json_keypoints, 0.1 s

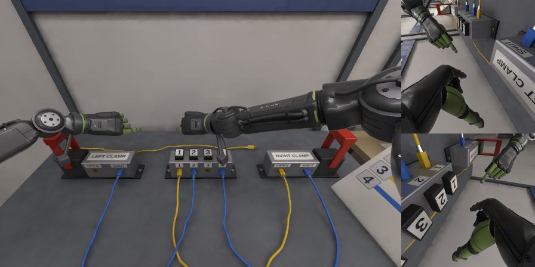R 640 26 151, 81 0 -58, 0 100 -1, 72, tips 15 -12 123, 15 106 124, 6 43 74, -10 40 66, -22 39 59. L 634 289 152, 81 -1 -58, 2 100 0, 71, tips 15 12 123, 15 -104 124, 6 -43 75, -10 -40 66, -22 -39 59. Base. Head 0 37. Camera 114 2 532, 79 0 -61, 0 -100 0
{"right": {"points": [542.2, 26.6, 220.8, 639.7, -19.7, 151.3, 639.7, 71.9, 150.6], "thumb": [14.9, -12.0, 122.9], "index": [15.2, 105.5, 123.7], "middle": [6.3, 43.5, 74.4], "ring": [-9.7, 40.4, 66.1], "little": [-21.5, 39.2, 59.3]}, "left": {"points": [536.8, 290.4, 222.5, 634.9, 334.1, 152.3, 633.5, 243.3, 152.5], "thumb": [15.0, 12.2, 123.0], "index": [15.4, -104.2, 124.2], "middle": [5.7, -43.1, 74.6], "ring": [-9.6, -40.0, 66.2], "little": [-21.5, -39.4, 59.0]}, "base": [0.0, 0.0, 0.000], "head": [-0.001, 0.651]}

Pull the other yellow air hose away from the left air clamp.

{"right": {"points": [541.1, 27.0, 221.6, 638.9, -19.1, 152.3, 638.8, 72.1, 151.5], "thumb": [14.8, -11.4, 123.5], "index": [15.0, 105.1, 123.9], "middle": [6.1, 43.9, 74.1], "ring": [-9.7, 40.4, 66.2], "little": [-21.2, 39.1, 58.7]}, "left": {"points": [535.8, 291.0, 223.0, 634.0, 334.7, 153.0, 632.6, 244.0, 153.2], "thumb": [15.0, 12.2, 123.1], "index": [15.3, -106.1, 124.2], "middle": [5.7, -43.1, 74.7], "ring": [-9.7, -39.9, 65.6], "little": [-21.7, -39.5, 58.5]}, "base": [25.2, 0.6, 0.000]}
